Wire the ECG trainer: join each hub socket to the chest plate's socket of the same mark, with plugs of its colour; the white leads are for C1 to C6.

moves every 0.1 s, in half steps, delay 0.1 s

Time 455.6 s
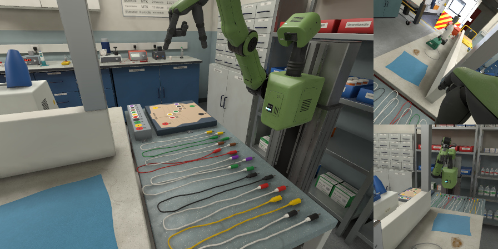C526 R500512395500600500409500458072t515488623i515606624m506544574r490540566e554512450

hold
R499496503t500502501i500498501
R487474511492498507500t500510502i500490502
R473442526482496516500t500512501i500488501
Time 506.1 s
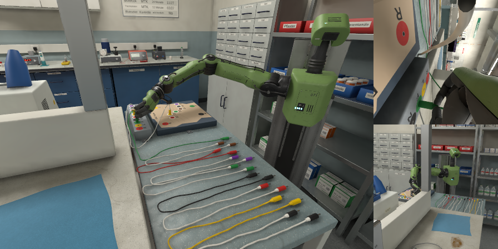C526 R444587440418551476523491403000t516537606i519553608m506545563r490543556e530545519

R500510500501494497500i503486491
R500500500501490496500t503510494i502491494m500500502r500499502
R500498500t502502498i500501498m500500504r500497506
R503498501499496498500t502495501i499508500m500499509r500499507
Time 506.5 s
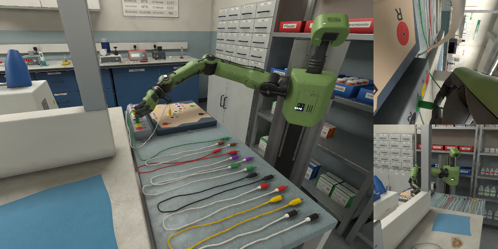C526 R444587440419553473526491404000t516537607i519553608m506545563r490543556e530544519

R514490504494486496500t502494501i499509500m500499508r500498507
R525482506491476490500i499508501r500499505
R535472505493472484500t500498499i500503500m500500502
R544466500497470478500m500500502e504486499
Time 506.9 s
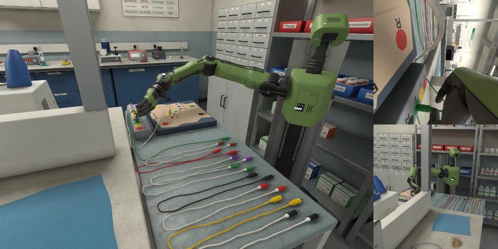C526 R447585440424555464534486407006t518532607i518562608m506543572r490540565e531546521

R554462493500472475500i500499500
R561466488501474470500
R568464482503476470500
R579470476507478468500
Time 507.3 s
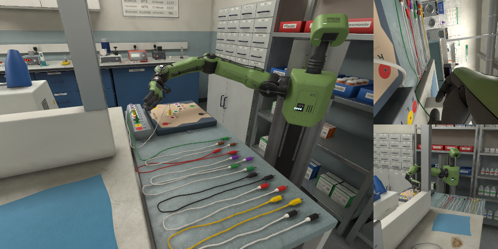C526 R458578438444566449549477416006t518532606i518562608m506543574r490540566e531542520

R585474470511478469500
R588478467513480470500
R594484465515484470500
R598486464518486471500
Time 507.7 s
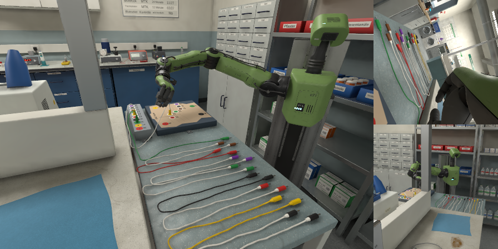C526 R476573432468579448556471422006t518532606i518562608m506543574r490540566e533535517

R601488461522490472500
R603490460525492475500
R603492460529496478500
R603494460532500481500
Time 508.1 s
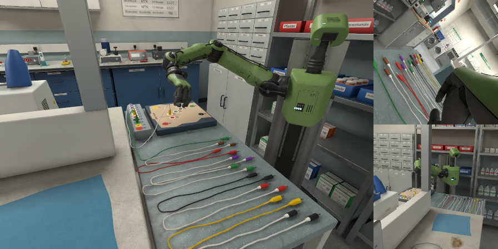C526 R498571424489591460556472422006t518532606i518562608m506543574r490540566e536525512

R597498462532504488500
R584500468529506491500
R551500481517506494500
R519500494506502498500
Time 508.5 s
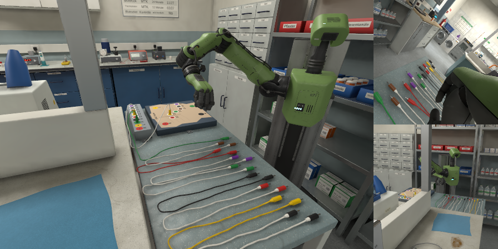C526 R518570417498598482552485416006t518532606i518562608m506543574r490540566e543512503

hold
hold
R498500501
B500500491
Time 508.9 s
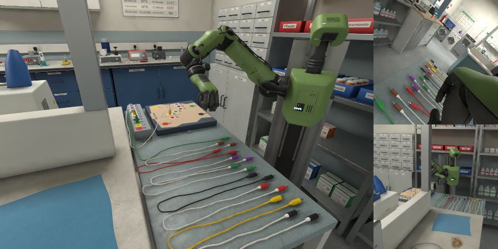C526 R520571416499599484551487415006t518532606i518562608m506543574r490540566e544511502

B500500478
R499498503 B500500470
B500500476
hold
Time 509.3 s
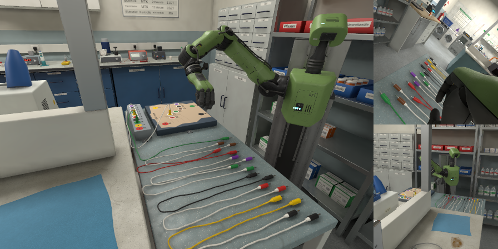C526 R517571423498599484547487412006t518532606i518562608m506543574r490540566e545511507

hold
hold
R502500499
hold
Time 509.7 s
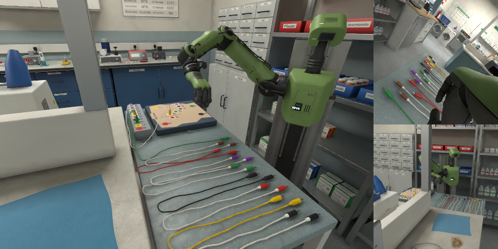C526 R515570426498599484545487412006t518532606i518562608m506543574r490540566e545511510

hold
hold
R521520493506504494500
R542544486511510488500
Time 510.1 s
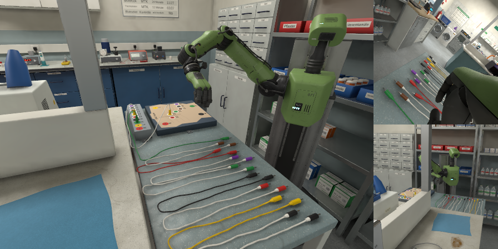C526 R516571426498599484545487411006t518532606i518562608m506543574r490540566e545511510

R555562480517514486500
R557570481517518486500
R551576483517520488500
R542576488516520491500
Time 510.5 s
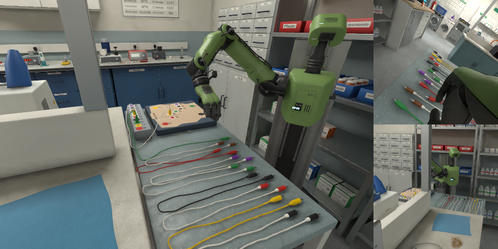C526 R528584423507600496533494406006t518532606i518562608m506543574r490540566e546510505

R527568493511514494500
R516554497506510498500
R506530498
R502510499
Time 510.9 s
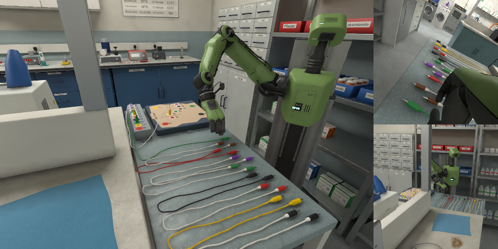C526 R533597421511599502524500403006t518532606i518562608m506543574r490540566e544511499

hold
hold
R509514503501502496500
R518528509502504493500
R520534508501506491500
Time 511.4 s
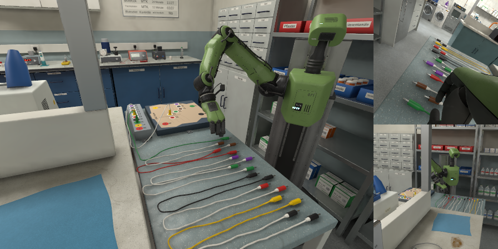C526 R534599422511599502523500403006t518532606i518562608m506543574r490540566e543512499

R513530506501506496500
R508526504501504497500
R504520501500502500500
R502518499
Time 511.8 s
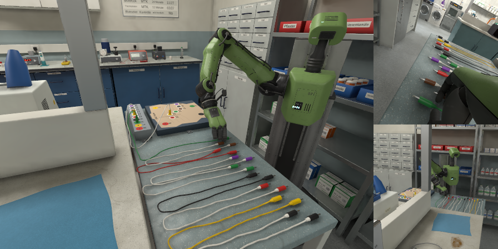C526 R536605423515599502519499402006t518532606i518562607m506543574r490540566e541514500

R500516500
hold
Ri499501502
hold
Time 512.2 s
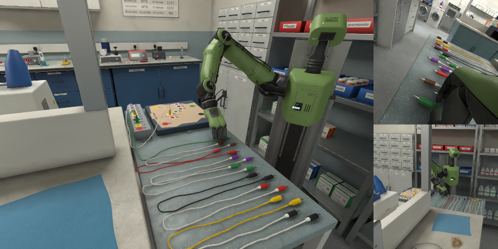C526 R537605423515599500519498402006t518532606i518561606m506543574r490540566e541515501

R501516504506498498500i499501503
R500516506505496496500
hold
hold
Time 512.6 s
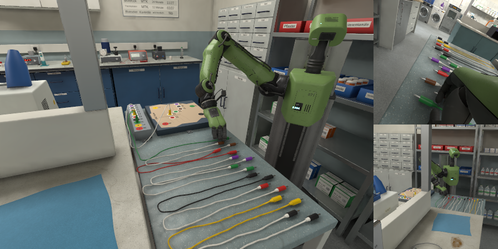C526 R536605424516599500520497402005t518532606i518561607m506543574r490540566e540516501

hold
Ri499502502
R501516502506500498500
R501516504505498496500
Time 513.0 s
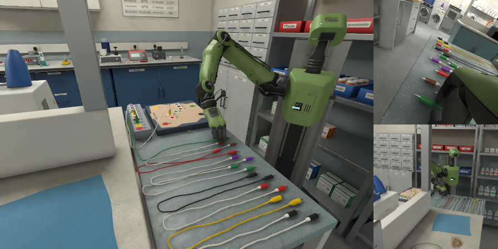C526 R536605424516599500520497402005t518532606i518561608m506543574r490540566e540516502

R500516506505496496500
Ri499502502
hold
R502502499i500501500
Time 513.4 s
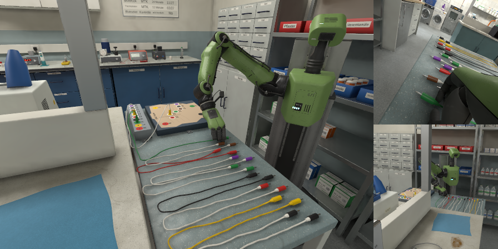C526 R536607425519598502521497402006t518531606i518562608m506543574r490540566e539518502

R501502502502500499500t500501501
hold
R500502500
hold
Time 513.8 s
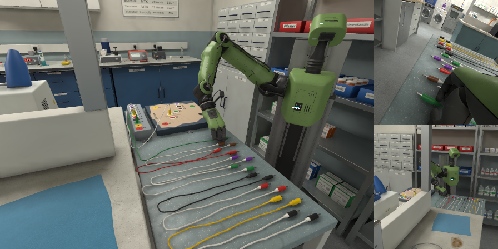C526 R537606425519598502522498402006t518532606i518563608m506543574r490540566e539517501

hold
Rt500504500i501494500
hold
Ri501494499
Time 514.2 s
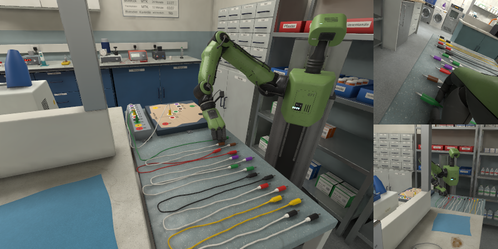C526 R536606425519598503521498402002t518534606i518560608m506543574r490540566e539517501

Rt499502500i500494500
Ri500495500
Rt500498500i500499499
Rt500504497i501495496m500500498r500500498
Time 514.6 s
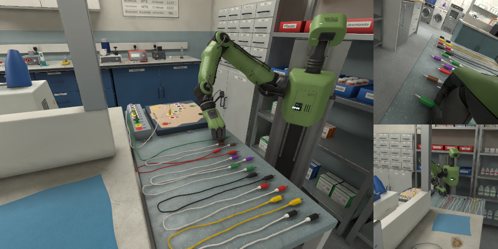C526 R537606425519598503521498402000t518536606i519554608m506543574r490540566e540517501

Rt501510494i502491493m500500497r500500497
Ri502490494m500500497r500500497
Rt501507497i501493497m500500497r500500497
R500490500499498498500t501504499i501495499m500500497r500500497
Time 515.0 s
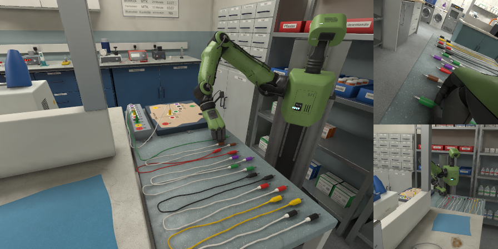C526 R536607425519598503521498402000t518537605i520553606m506543571r490540563e539517501

R498470501501496496500i501495498m500500497r500500497
R494452502497490497500t501505498i501494497m500500497r500500497
R491440505489480504500t501506498m500500497r500501497e510490524
R489438510484472509500t501507497i501493496m500500497
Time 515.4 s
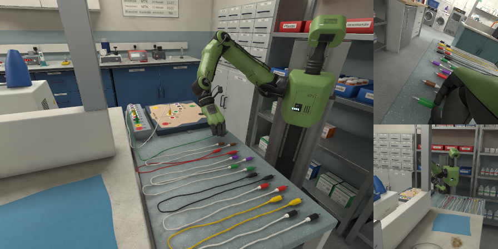C526 R536600425520598502527496404000t518536606i519553608m507544567r490540559e541517503

R483436514481468513500i501494497m500500497r500501498
R484444516481468513500r500501498
R480442515479470513500m500501498r500501499
R478444518479470513500r500502499
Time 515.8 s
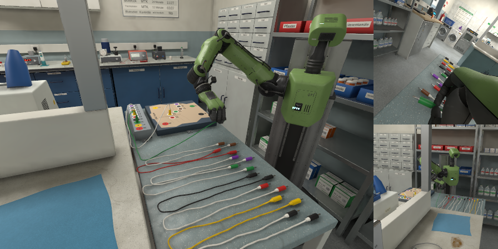C526 R532587427512599492548487413000t518537606i519553608m507544564r490542556e542515509

R476444518480470515500
R476446518480472515500
R476446518478474518500
R475446521478472518500
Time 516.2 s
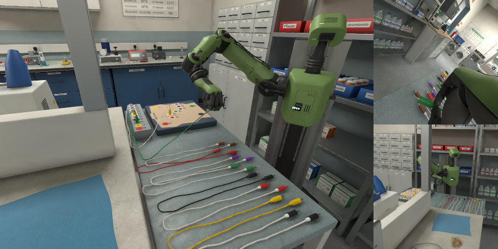C526 R527575431504597478567481428000t518537606i519553608m507545563r490544556e543515515

R473448521479474519500
R478460518482480516500
R490480508
hold
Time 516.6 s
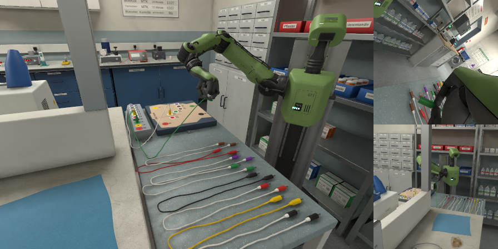C526 R522565434497593464580481443000t518537606i519553608m507545563r490544556e544516519

R500500500500500500500
hold
hold
B500500496
B500500484
